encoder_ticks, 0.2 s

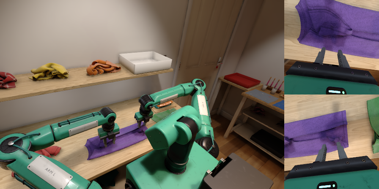R joints 122 39 -102 126 -75 83 -92, 446 -128 94, 16 -2 -99, -7 -100 1, 33. L joints 114 37 -99 123 110 -85 79, 435 108 68, -1 0 -100, -8 -100 0, 39. Torso joints 390. Base. Camera -130 313 757, 69 -51 -51, -56 -83 7
3433,2492,892,3486,1197,2996,1005,33,3350,2466,923,3447,3299,1086,2950,39,390,0,0,2048

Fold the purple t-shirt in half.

3445,2436,893,3492,1196,2974,1062,33,3346,2493,920,3409,3300,1062,2887,39,391,0,0,2048
